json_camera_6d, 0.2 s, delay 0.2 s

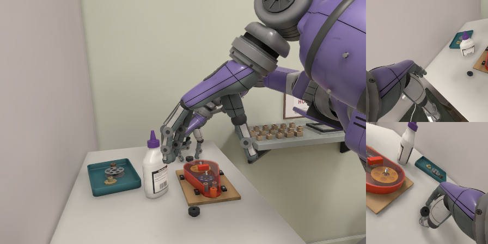R 21 112 999, 6 97 23, -95 12 -29, 22, tips 15 21 124, 15 73 125, 7 43 74, -10 40 66. L 42 45 459, 5 97 23, 98 0 -21, 96, tips 15 12 123, 21 -106 124, 4 -106 125, -13 -107 122. Base. Camera 1261, -5 -97 -23
{"right": {"position": [0.021, 0.112, 0.999], "rotation": [0.311, 0.205, -0.928, -0.949, 0.124, -0.291], "gripper": 0.022, "thumb": [0.015, 0.021, 0.124], "index": [0.015, 0.073, 0.125], "middle": [0.007, 0.043, 0.074], "ring": [-0.010, 0.040, 0.066]}, "left": {"position": [0.042, 0.045, 0.459], "rotation": [0.199, -0.239, 0.951, 0.979, -0.004, -0.205], "gripper": 0.096, "thumb": [0.015, 0.012, 0.123], "index": [0.021, -0.106, 0.124], "middle": [0.004, -0.106, 0.125], "ring": [-0.013, -0.107, 0.122]}, "base": [0.000, 0.000, 0.000]}

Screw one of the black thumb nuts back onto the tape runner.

{"right": {"position": [0.020, 0.111, 0.999], "rotation": [0.311, 0.205, -0.928, -0.949, 0.124, -0.291], "gripper": 0.012, "thumb": [0.015, 0.029, 0.124], "index": [0.015, 0.067, 0.125], "middle": [0.006, 0.044, 0.074], "ring": [-0.010, 0.040, 0.065]}, "left": {"position": [0.042, 0.045, 0.458], "rotation": [0.199, -0.239, 0.951, 0.979, -0.004, -0.205], "gripper": 0.096, "thumb": [0.015, 0.012, 0.123], "index": [0.021, -0.106, 0.124], "middle": [0.004, -0.106, 0.125], "ring": [-0.013, -0.107, 0.122]}, "base": [0.000, 0.000, 0.000]}
